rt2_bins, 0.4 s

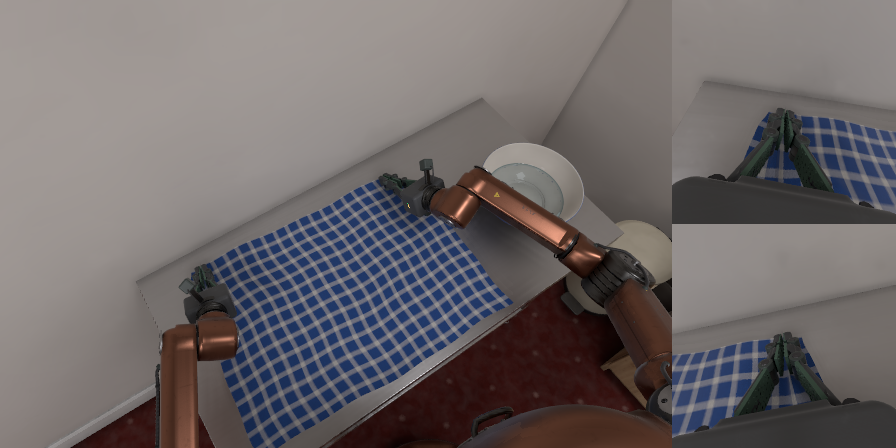R 797 -301 22, 82 5 -56, 7 -100 1, 3. L 819 225 22, 82 -12 -56, -15 -99 0, 2. Camera 269 210 1088, 40 -27 -88, -54 -84 1

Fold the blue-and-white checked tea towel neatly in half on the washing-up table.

0 129 128 164 128 129 128 245 129 128 164 128 128 128 245
